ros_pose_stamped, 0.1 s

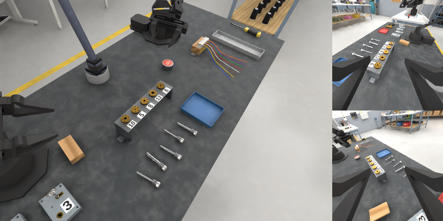R 249 -363 272, 52 75 -41, 79 -61 -10, 63. L 252 123 207, 18 -91 -38, -98 -21 3, 63. Camera 556 -455 637, -24 56 -79, 87 48 8
right_pose: {position: {x: 0.2488, y: -0.3626, z: 0.2720}, orientation: {x: -0.765, y: -0.346, z: -0.467, w: 0.277}}
right_gripper: {position: 0.0630}
left_pose: {position: {x: 0.2517, y: 0.1229, z: 0.2074}, orientation: {x: 0.652, y: -0.516, z: 0.423, w: 0.361}}
left_gripper: {position: 0.0630}

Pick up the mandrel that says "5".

right_pose: {position: {x: 0.2594, y: -0.3479, z: 0.2596}, orientation: {x: -0.740, y: -0.430, z: -0.455, w: 0.246}}
right_gripper: {position: 0.0594}
left_pose: {position: {x: 0.2628, y: 0.1182, z: 0.2144}, orientation: {x: 0.586, y: -0.585, z: 0.439, w: 0.349}}
left_gripper: {position: 0.0594}
